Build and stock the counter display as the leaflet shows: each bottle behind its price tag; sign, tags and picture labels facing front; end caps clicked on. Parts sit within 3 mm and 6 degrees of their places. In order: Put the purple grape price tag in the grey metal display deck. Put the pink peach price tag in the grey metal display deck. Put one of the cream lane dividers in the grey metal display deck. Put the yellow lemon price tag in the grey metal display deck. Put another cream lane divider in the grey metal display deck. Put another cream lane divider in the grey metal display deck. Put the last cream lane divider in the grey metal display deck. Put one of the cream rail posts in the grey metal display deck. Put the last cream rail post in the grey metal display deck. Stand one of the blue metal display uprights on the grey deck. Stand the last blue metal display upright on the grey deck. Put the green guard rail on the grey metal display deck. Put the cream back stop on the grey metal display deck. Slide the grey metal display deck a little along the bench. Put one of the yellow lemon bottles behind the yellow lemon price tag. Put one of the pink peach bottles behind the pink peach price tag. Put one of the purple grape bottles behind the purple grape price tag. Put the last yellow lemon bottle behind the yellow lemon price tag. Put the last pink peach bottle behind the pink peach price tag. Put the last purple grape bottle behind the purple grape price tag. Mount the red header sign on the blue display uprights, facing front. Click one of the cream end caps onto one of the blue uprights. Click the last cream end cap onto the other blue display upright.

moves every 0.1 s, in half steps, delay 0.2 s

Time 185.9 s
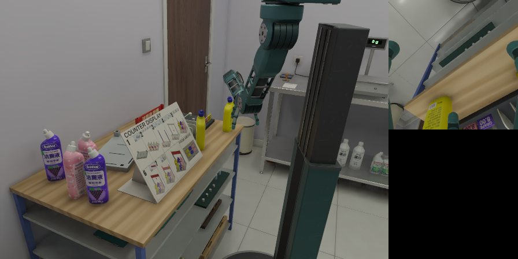C524 R565645604500600500400500509148t500416653i573542653m427542653e561598542

hold
R491500501498496501500t500506500i495497500m505497500
R477498501498490504500t500512500i490494500m510494500
R456498503496482508500i490494500m510494500
R439498502495476511500t500509500i491495500m509495500
R428496500493470512500t500506500i491495500m509495500
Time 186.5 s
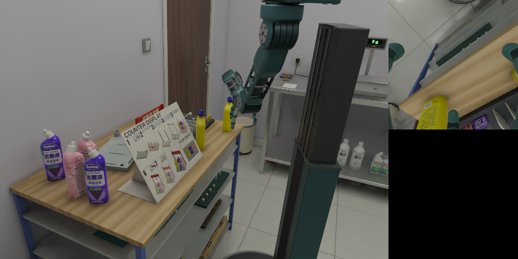C524 R562645604499600499400499504135t500424653i565538653m435538653e561598542

R423494496492466513500t500505500i491495500m509495500
R422494494492466513500t500505500i491495500m509495500
R423492493492466513500t500507500i491495500m509495500
R432492492492470510500t500508500i491495500m509495500
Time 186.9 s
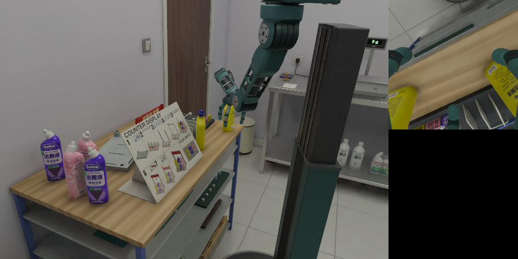C524 R549644604492599493401491486115t500432653i556532653m444532653e557597543

R446494490494476509500t500508500i490494500m510494500
R465496494497486507500t500508500i490494500m510494500
R485498495498494504500t500508500i490494500m510494500
Rt500508500i490494500m510494500
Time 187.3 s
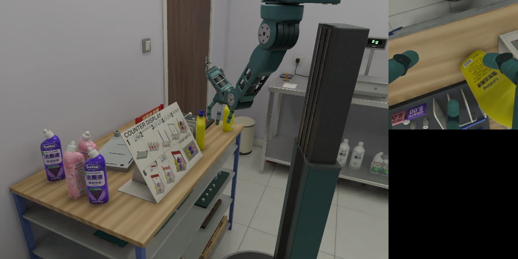C524 R534643602487598485408482465090t500442653i544526653m456526653e552595544

Rt500508500i489494500m511494500
Rt500511500i489494500m511494500
Rt500512500i489494500m511494500
Rt500512500i489493500m511493500
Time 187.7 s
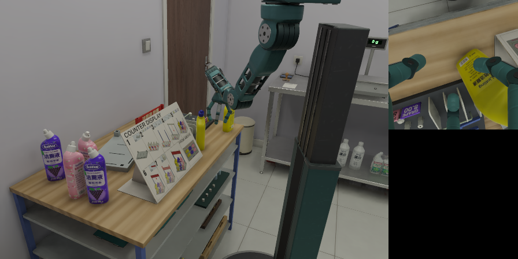C524 R533643601486598484409481464066t500452653i532519653m468519653e551595545

Rt500513499i495497499m505497499 B500500498
R500500500t500513499i494497499m506497499 B503500489
Rt500513500 B507500475
R501500502t500503499i493496498m507496498 B510500466
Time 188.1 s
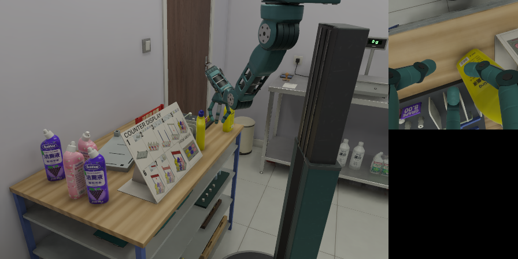C524 R533643601486598484409481464039t500467653i522513653m478513653e551595545

Rt500514494i478487489m522487489 B508500472
Rt500503500i500500501m500500501 B502500484
R499500498t500511497i490494495m510494495 B493500484
R503498498t500494503i511506505m489506505 B483500469
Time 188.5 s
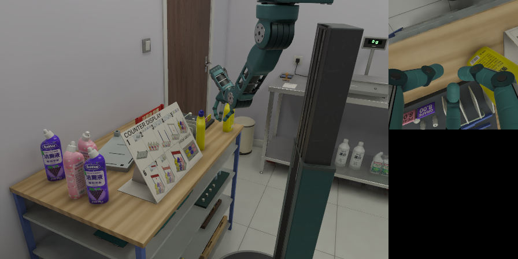C524 R538643606485598485406481471011t500480649i509505648m491505648e552595548

R509498498t500497502 B474501450
R511498501 B469502438
B468502436
B470502441
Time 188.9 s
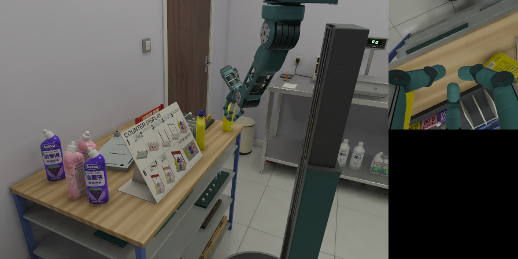C524 R556643609484598487404482481022t500478652i516509651m484509651e561594550

B476501453
B484500470
R491500498
hold
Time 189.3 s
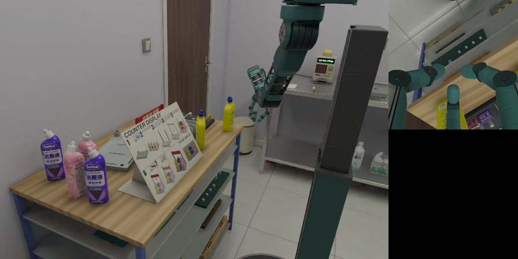C524 R587643610481598490402481496026t500478653i518510652m482511652e582594550

hold
hold
hold
hold
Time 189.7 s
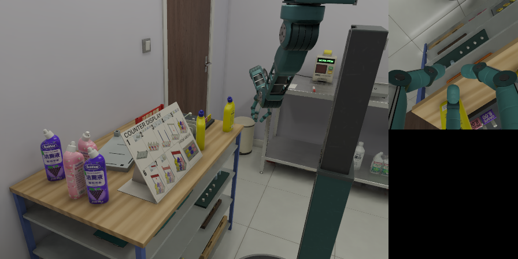C524 R587643610482598490402481497026t500478653i518511652m482511652e585595550

E504500
E523501
E552502
E579503
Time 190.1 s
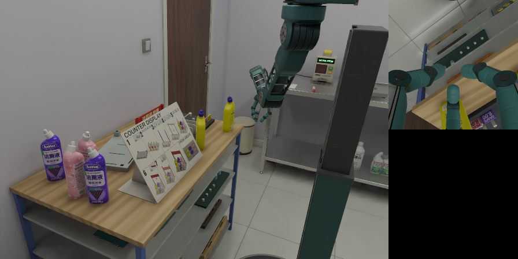C524 R588643610482598490402481497026t500478653i518511652m482511652e585595550

E588503
E574503
hold
hold
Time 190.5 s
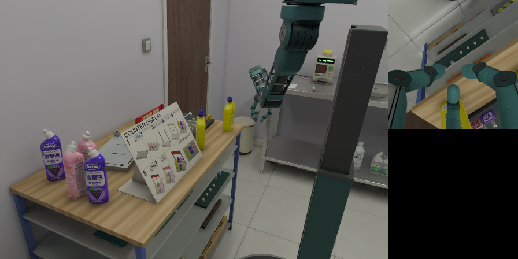C524 R587643610482598490402481497026t500478653i518511652m482511652e585595550

hold
hold
hold
hold
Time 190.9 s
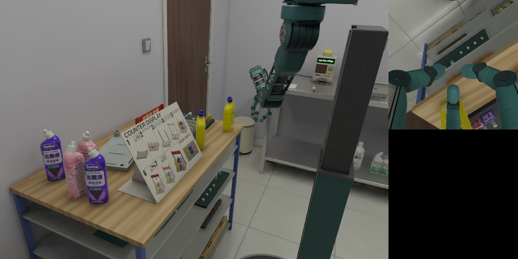C524 R587643610482598490402481497026t500478653i518511652m482511652e585595550

hold
R488496500499492503500
R477494499498484505500
R461490499499476507500
R451486498498470508500
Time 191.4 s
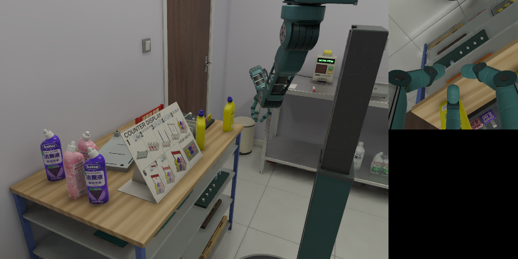C524 R587643610481598489402481495026t500478653i518511652m482511652e585594550

R443482498496464509500
R436480497495462512500
R434478496495462512500
R433476495495462512500
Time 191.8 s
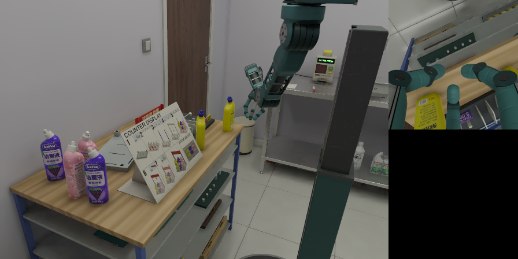C524 R577640609479596483406475476026t500478653i518511652m482511652e582594551

R432476493494462513500
R429476492494462513500
R426474491494462515500
R425472490494464515500
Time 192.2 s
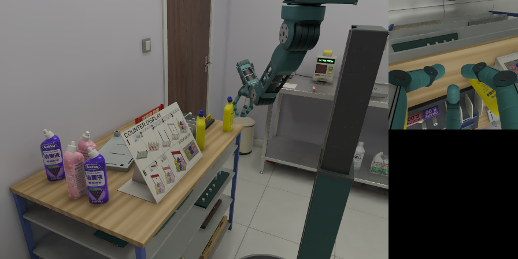C524 R563635608476593473419466453026t500478653i518511652m482511652e577592553

R424470488494464515500
R422470484494462515500
R420468481494462515500
R417466480494464515500
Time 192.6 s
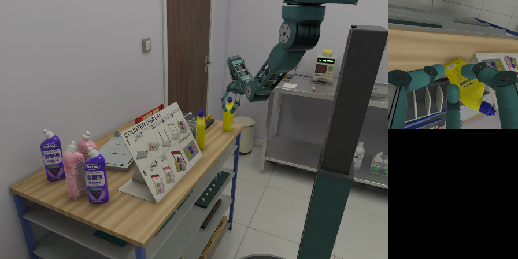C524 R548630606476590463438457435026t500478653i518511652m482511652e570588555

R418464477496464514500
R418464473496462514500
R418462468494462515500
R417460467495464516500
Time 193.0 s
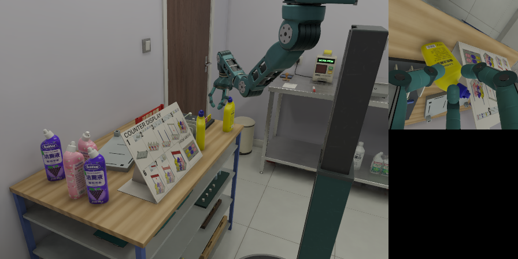C524 R531623602478586454462449423026t500478653i518511652m482511652e563584557

R418462461495464516500
R420464456494462515500
R423464449495462512500
R423464445496464514500
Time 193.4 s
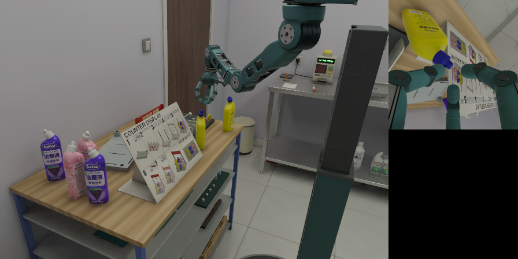C524 R514615595483582446489444418026t500478653i518511652m482511652e554579558

R425466441496464514500
R428468438494462515500
R430470434496462514500
R432472433497464515500
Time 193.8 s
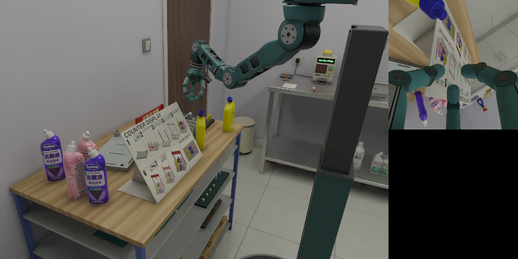C524 R498607583491580440516442420026t500478653i518511652m482511652e545574556

R433476435498464517500
R433480435498464517500
R436488435501464518500
R436494435502464520500
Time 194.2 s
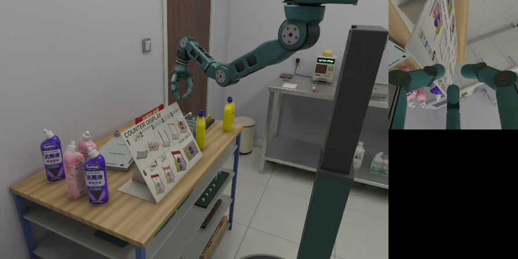C524 R484602570500578437543443430026t500478653i518511652m482511652e536571551

R437502437500466521500
R438508439500466521500
R443514440499468519500
R450520444501472518500
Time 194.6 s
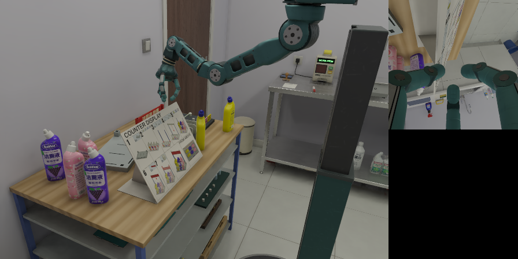C524 R471600557506579439567451444026t500478653i518511652m482511652e529568545

R463526452501480513500
R482528464499488507500
R495518480
hold
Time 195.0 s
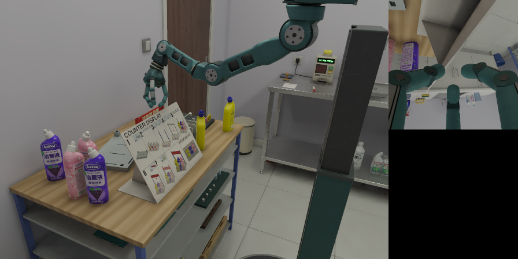C524 R460604545509580440582460459026t500478653i518511652m482511652e525567540

R501500502
hold
R502504499
R505518488
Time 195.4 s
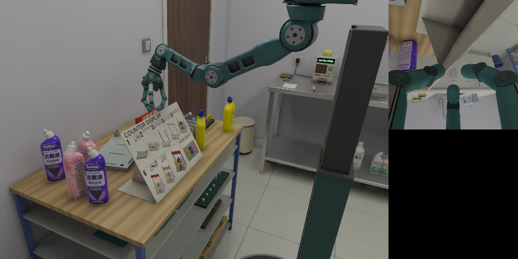C524 R460606543509580440583461461026t500478653i518511652m482511652e525569538

R508534477
R509540472
R504534475
R503520485
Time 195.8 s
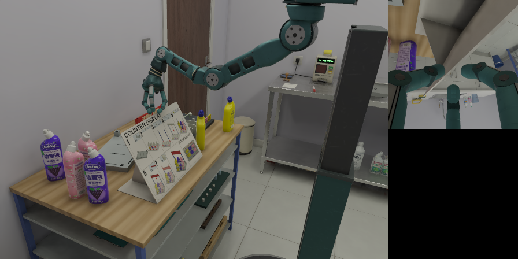C524 R461610541509580440583461461026t500478653i518511652m482511652e526572537

hold
hold
Rt500503500i498499500m502499500
Rt500505500i496498500m504498500
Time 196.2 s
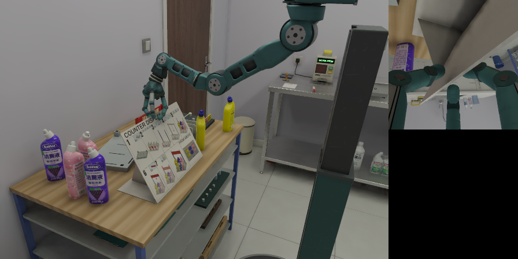C524 R461615537509580440583461461026t500478653i518511652m482511652e528575534

Rt500505500
Rt500505500i496498500m504498500
Rt500505500i496498500m504498500
Rt500505500i496498500m504498500
Rt500505500i496498500m504498500
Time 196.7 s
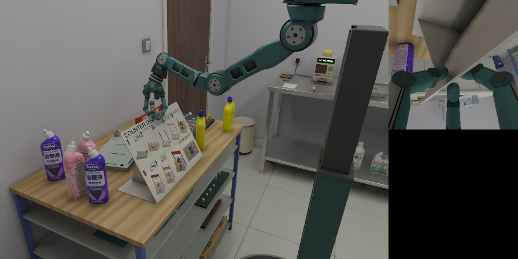C524 R461615537509580440583461461017t500484653i515509652m485509652e528575534

Rt500505500i496498500m504498500
Rt500500499i496498500m504498500
Rt500499499i495497500m504498500
Rm504497500
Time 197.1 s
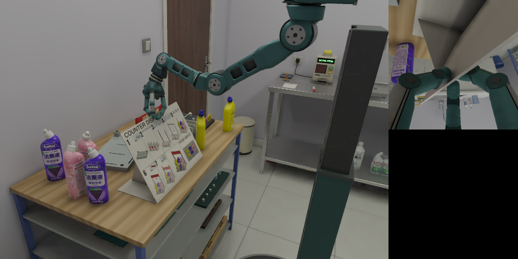C524 R461615537509580440583461461008t500488653i511506653m489506652e528575534

Ri494497500m505497500
Rt500505498i494497496m505497497
Rt500513494i485491489m514492490
Rt500520488i476486480m523487481
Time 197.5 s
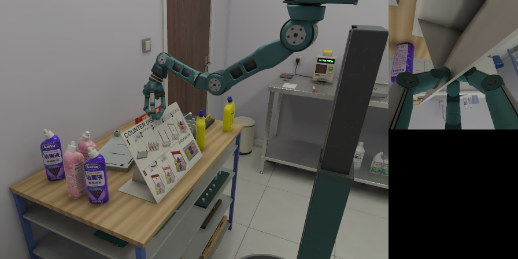C524 R462615537509580440583461461004t500486653i508504654m493504653e528575534

Rt500521487i475485479m524486480
Rt500521488
R500498500
hold
hold
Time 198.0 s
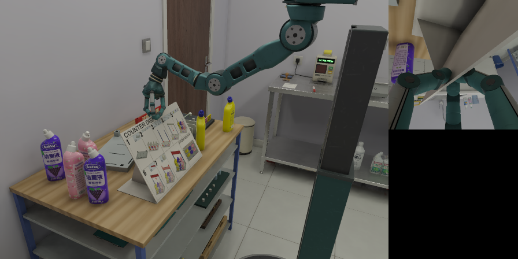C524 R461615537510580440583460461000t500489652i506504652m495503651e528575534

hold
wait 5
R503498498
R514492492
R527484487
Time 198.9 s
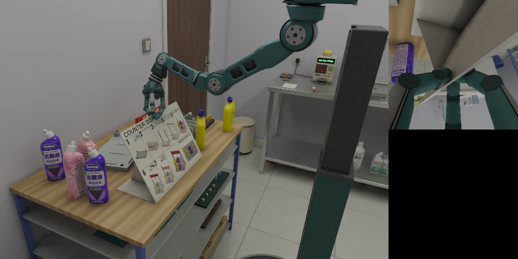C524 R461615537510580440583460461000t500489652i506504652m495503651e527575534

R540478482
R545474479
R547470478500498500500
R547468478t500520488
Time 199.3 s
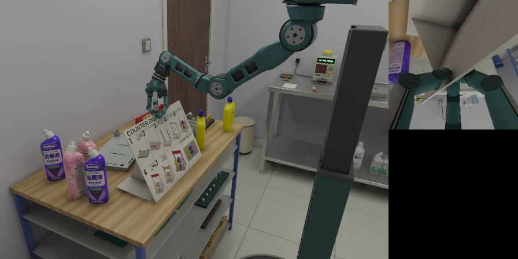C524 R466612535509580440583461460000t500489652i506503652m495503651e531580533

R560474473
R573484466
R573492459
R561496449
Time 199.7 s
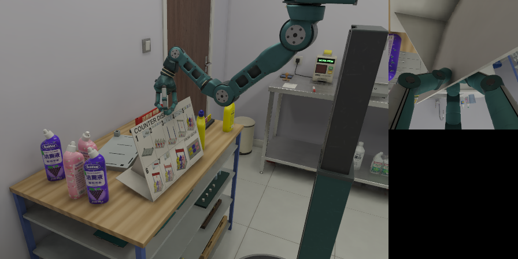C524 R476606530509580441583462461000t500489652i506503652m495503651e536586530

R528498436
R496498424
R470498416
R460500413
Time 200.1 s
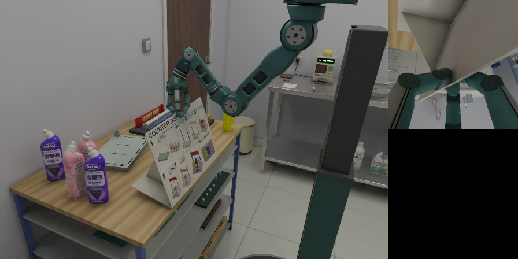C524 R488605520509580441583461460000t500489652i506503652m495503651e544594524

R458500414
R460498413
R461496412
R461498412
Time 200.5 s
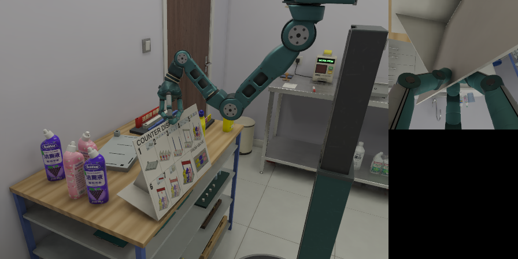C524 R481606502510580441583461461000t500489652i506503652m495503651e540594515

R461498414
R460498413
R460498413
R460498413
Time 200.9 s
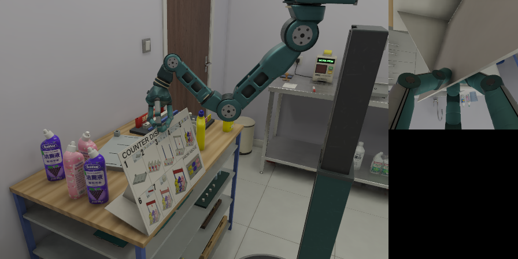C524 R473606484510580441583461461000t500489652i506503652m495503651e535591506

R462498413
R462498416
R468504428
R475512443
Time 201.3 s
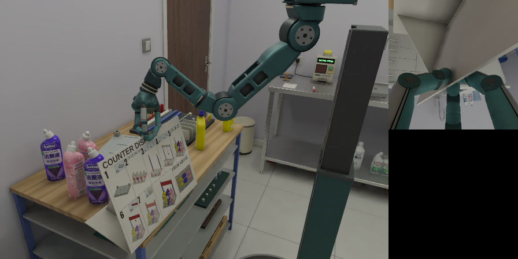C524 R465606468510580441583461461000t500489652i506503652m495503651e530587497

R483516461
R487514477
R482514496
R474514510
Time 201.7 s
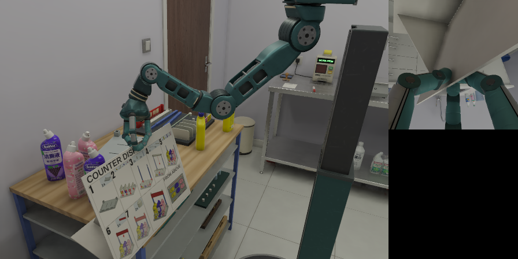C524 R458608453510580441583461461000t500489652i506503652m495503651e527583491

R465518520
R462520519
R464520518
R471518514
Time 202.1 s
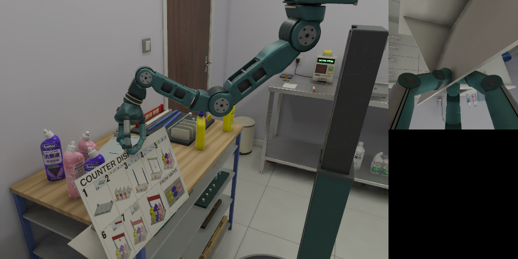C524 R453611454510580441583461461000t500489652i506503652m495503651e524580491

R484514509
hold
R502502499500500500500
hold
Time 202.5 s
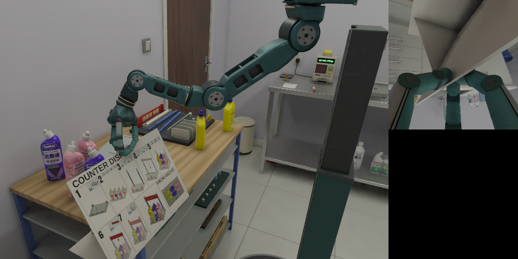C524 R447615457510580440583461461000t500489652i506503651m495503651e520576493

hold
Rt500516491i481489486m518490487
Rt500505497i493496496m506496496
R501502497t500499500i501500500m499500500
Rt500499500i501501500
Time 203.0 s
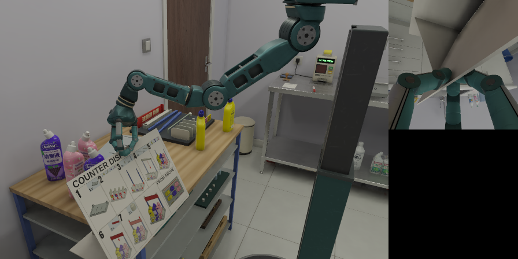C524 R447615457510580440583460461000t500489652i506503651m495503651e520575493

Rt500499500i502501500m499501500
Rt500499499i502501499m499501499
Rt500495500i506503500m494503500
Rt500490499i509505500m490506500
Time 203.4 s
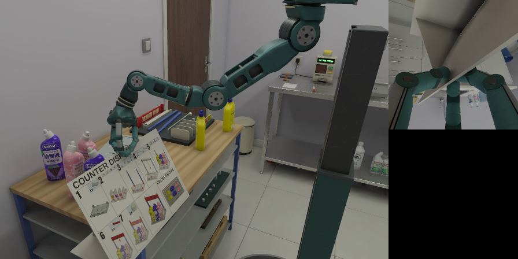C524 R447615457510580440583461461004t500486652i508505652m493504652e520575493

Rt500491500i509505501m490506501
Rt500496500
Rt500501501
hold
